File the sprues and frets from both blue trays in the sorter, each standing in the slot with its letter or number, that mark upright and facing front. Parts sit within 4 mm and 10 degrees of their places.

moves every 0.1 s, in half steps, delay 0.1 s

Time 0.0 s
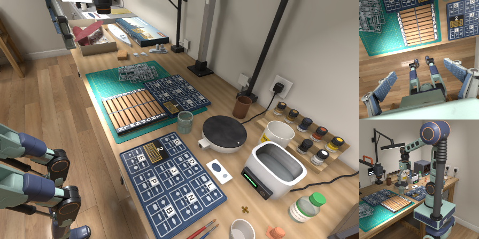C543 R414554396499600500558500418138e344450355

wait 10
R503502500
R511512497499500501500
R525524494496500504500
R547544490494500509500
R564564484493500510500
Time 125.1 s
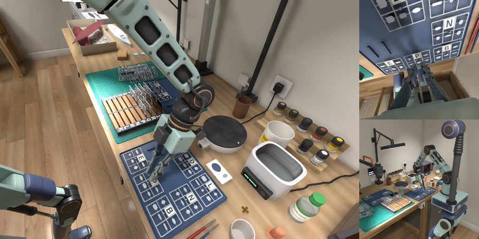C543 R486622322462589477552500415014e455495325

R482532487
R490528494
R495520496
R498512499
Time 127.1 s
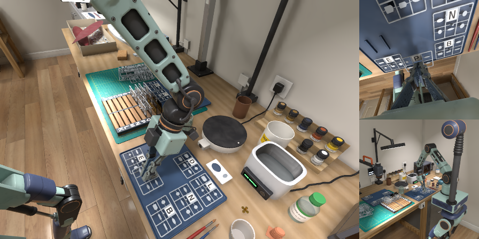C543 R482620323466592479553500415003e452490324

R477488557518502470500
R475486566518502468500
R475486568519502466500
R474488570520502467500
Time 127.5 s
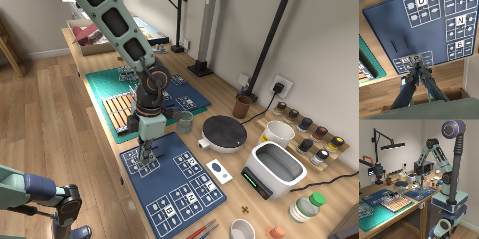C543 R476617337492599493551498414003e437474325

R472488571520502467500
R474488573520502467500
R474490573520502467500
R474490573520500467500
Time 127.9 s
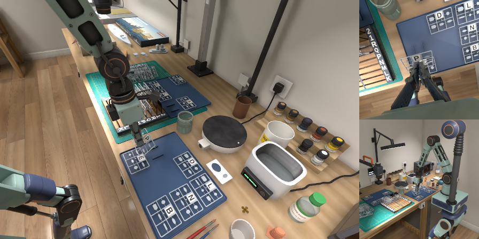C543 R470615353517598508549499413003e425467329

R474490575522500469500
R471490579523500467500
R473492577522500466500
R473494577519502466500
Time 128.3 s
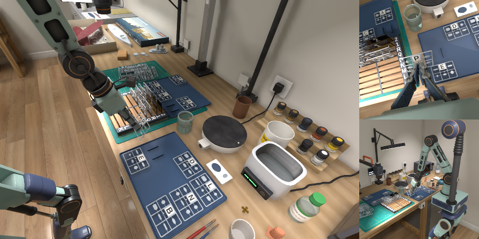C543 R465613368537590522549501413003e417466338

R475500574519500466500
R475504571519498466500
R476506567519498466500
R476510564519496466500
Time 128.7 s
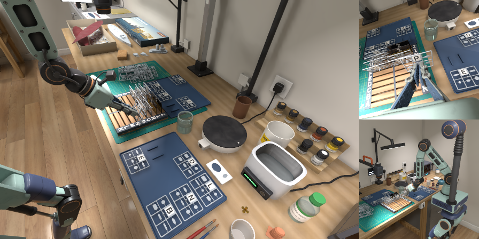C543 R460613383558574533549500413003e408472356

R480512559520494465500
R484512549520494467500
R487514536517496475500
R492520525511498481500
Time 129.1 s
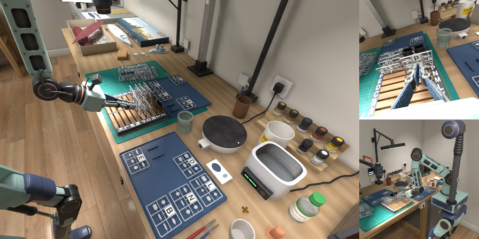C543 R455616395573553544552500415003e401490374

R500528516508498488500
R503530508
R504520501
hold
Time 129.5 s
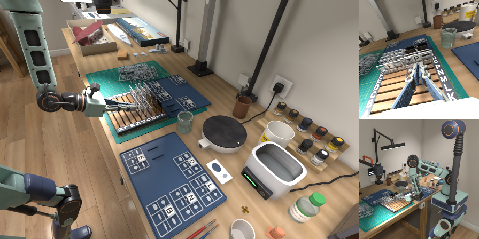C543 R455622398576545547553500415003e399503383

R500500500
hold
hold
R498498499506500505500
R500498497511500509500
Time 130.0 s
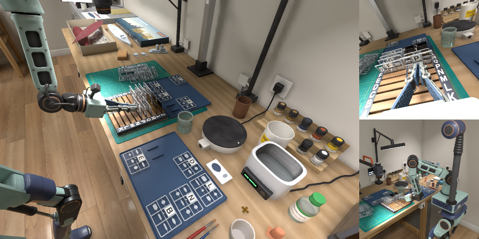C543 R455622398576545547553500415003e400504383

R501504498508500507500
R501510498
R500512497
R501510498
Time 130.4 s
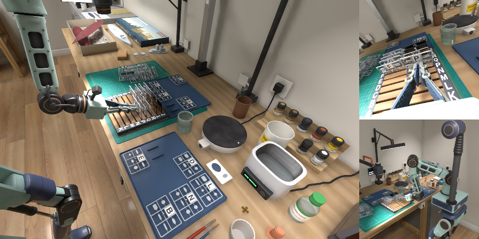C543 R455623397574546549552506415003e403504382

R500510500496500499500
R499512502493500496500
R497514503491500495500
R497514503493500496500
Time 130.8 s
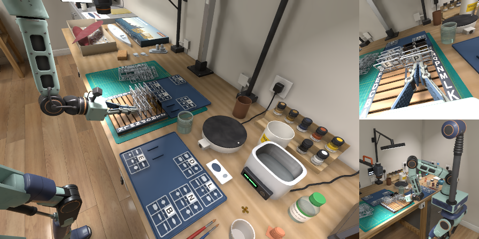C543 R455626397575547547553502415003e401507384

R499508502
R500504500
hold
hold
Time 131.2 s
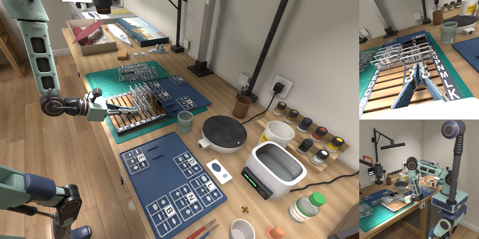C543 R455627397575547546553500415003e401508385

hold
hold
hold
hold
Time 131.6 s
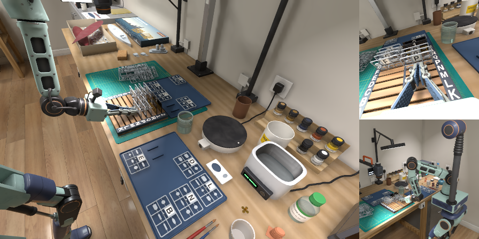C543 R455627397575547546553500415003e401508385

R500502500500500500510
R500502500500500500508
hold
hold
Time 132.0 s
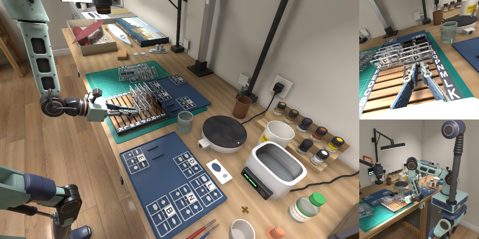C543 R455627397575547546553500415014e401509385

hold
R494494495
R486486488499500502500
R489484480495502506500
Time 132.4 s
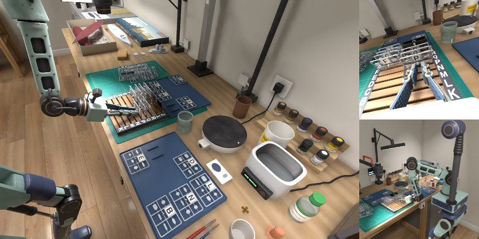C543 R454626397575547546553500415014e400507384

R500488473491504511500
R514492462486506517500
R526492451477508523500
R531492443476508527500
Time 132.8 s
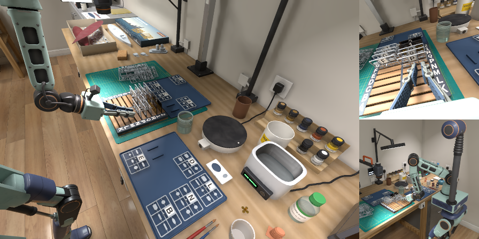C543 R454624391572555541551498414014e402499380

R533492438476508527500
R536492431475508529500
R538492429477508530500
R539492428478508531500
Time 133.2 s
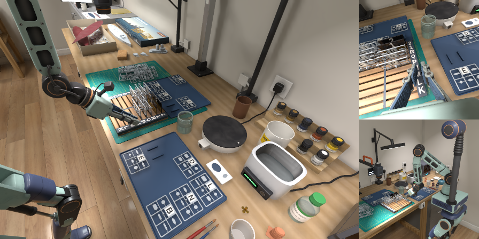C543 R463622376559577523546492412014e411479361

R540494426478506531500
R542494425478506531500
R544494425480504533500
R549494426481504534500
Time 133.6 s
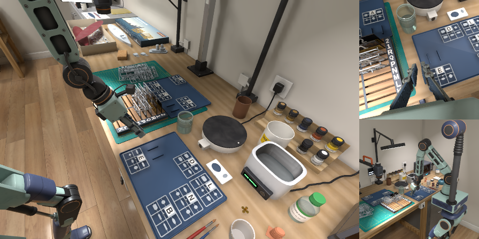C543 R470621362542590509544488411014e416473351

R553494424481504534500
R557494425483502535500
R560494428484502534500
R566496427485500535500
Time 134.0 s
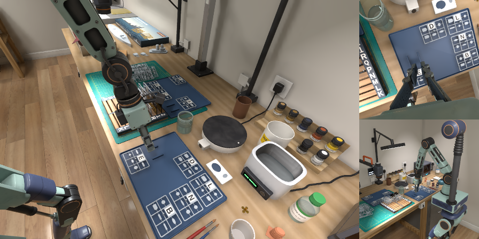C543 R482619346518598496546488412014e428473340

R570496429487500536500
R572498427488500535500
R577496424488500535500
R577496427490500533500
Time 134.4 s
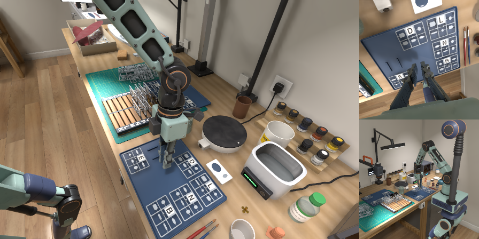C543 R499618327487598485549493413014e449489331

R576498428491498529500
R564498439490498526500
R547500459492498522500
R527508478495498514500
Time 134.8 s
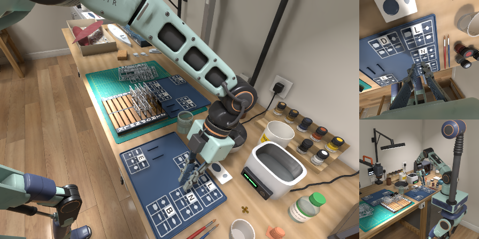C543 R514617313466591479550499414014e463512323

R514518491496500507500
R504516498
R502508501
hold
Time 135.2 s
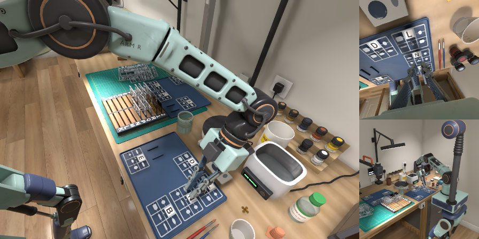C543 R517620310460589477550500414014e465519322

hold
R493512496
R485522490
R482530487502500501500
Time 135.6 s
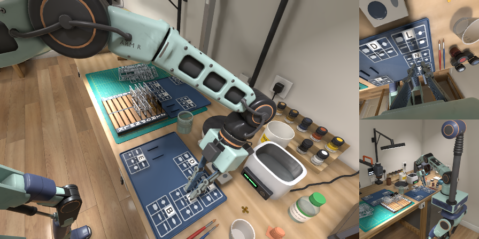C543 R516621310461589477551500414014e465519322

R485534490
R490534494
R494524498
R498512499
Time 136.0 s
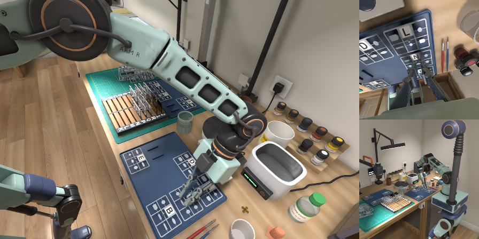C543 R513629308460589477551501414014e466520322

hold
hold
R499500502500500500486
hold
